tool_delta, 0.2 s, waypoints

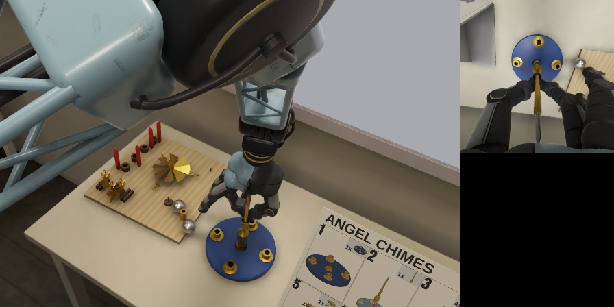R 103 703 541, 1 100 1, -92 0 38, 0, tips 0 -10 174, 30 95 176, 0 6 176, -30 95 176. Camera 852, 6 70 72, 100 -9 0

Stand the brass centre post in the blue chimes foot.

R505500502501501546500t500526485i500500500m500462474r500500500
